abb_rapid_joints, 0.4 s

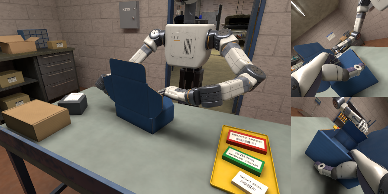R joints 40 25 -33 72 89 -76 -72, 576 -102 5, 4 30 -95, 1 95 30, 1, tips 86 17 101, 19 32 97, 6 34 96, -9 32 92, -23 41 97. L joints 59 35 -55 63 131 -80 -84, 581 125 122, -8 -56 -82, 12 82 -57, 44, tips 89 -19 99, 21 -78 125, 4 -76 125, -13 -77 121, -28 -81 109. Torso joints 660. Base. Camera 1185 427 450, -76 -52 -40, -56 83 -1
T_ROB_R: MoveAbsJ [39.6,25.1,-33.0,72.3,89.5,-76.4,-72.5], vmax, fine, tool0;
T_ROB_R: g_MoveTo 1.3;
T_ROB_R: Set_thumb [86.4,16.8,101.5];
T_ROB_R: Set_index [19.4,32.1,97.5];
T_ROB_R: Set_middle [5.8,33.9,95.7];
T_ROB_R: Set_ring [-9.2,31.9,91.7];
T_ROB_R: Set_little [-22.6,41.1,96.6];
T_ROB_L: MoveAbsJ [58.6,35.3,-54.8,63.5,131.4,-79.6,-84.3], vmax, fine, tool0;
T_ROB_L: g_MoveTo 43.6;
T_ROB_L: Set_thumb [88.8,-18.7,99.5];
T_ROB_L: Set_index [21.4,-78.3,124.9];
T_ROB_L: Set_middle [3.8,-76.2,124.9];
T_ROB_L: Set_ring [-12.5,-77.3,121.4];
T_ROB_L: Set_little [-27.6,-80.6,109.2];
Set_torso [660.4];
Set_base [0.0,0.0,0.0];

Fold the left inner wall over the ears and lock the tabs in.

T_ROB_R: MoveAbsJ [37.8,23.9,-32.3,68.0,91.2,-75.9,-76.6], vmax, fine, tool0;
T_ROB_R: g_MoveTo 0.2;
T_ROB_R: Set_thumb [81.0,16.6,106.1];
T_ROB_R: Set_index [18.5,29.8,95.2];
T_ROB_R: Set_ring [-9.0,32.3,91.8];
T_ROB_R: Set_little [-19.9,41.9,96.6];
T_ROB_L: MoveAbsJ [56.3,29.5,-56.0,56.9,133.9,-78.0,-90.6], vmax, fine, tool0;
T_ROB_L: g_MoveTo 45.0;
T_ROB_L: Set_thumb [88.8,-18.8,99.5];
T_ROB_L: Set_index [20.6,-82.5,125.6];
T_ROB_L: Set_middle [4.0,-76.4,125.0];
T_ROB_L: Set_ring [-12.5,-78.0,122.0];
T_ROB_L: Set_little [-27.5,-80.4,109.2];
Set_torso [658.6];
Set_base [0.0,0.1,0.0];
